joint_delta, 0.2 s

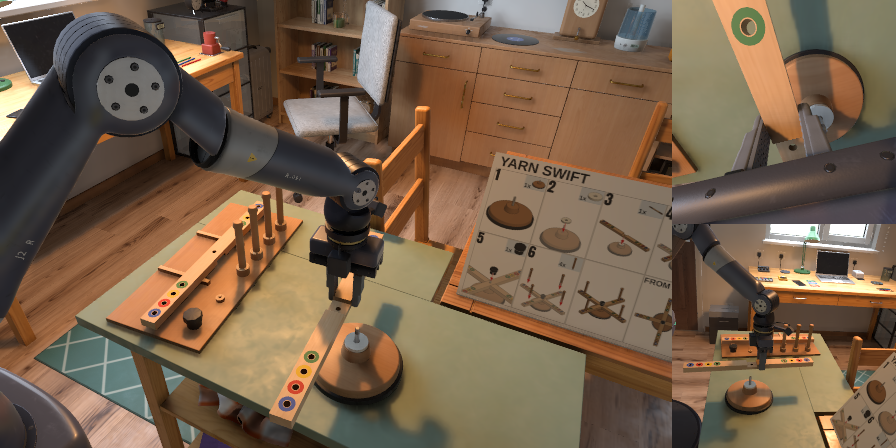R joints 30 53 67 0 59 -36, 536 -275 118, 0 -1 -100, 11 -99 1, 31. Torso joints 491. Base. Camera -12 -517 682, 74 35 -57, 45 -89 2

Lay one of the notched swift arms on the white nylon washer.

R512507489500504489469
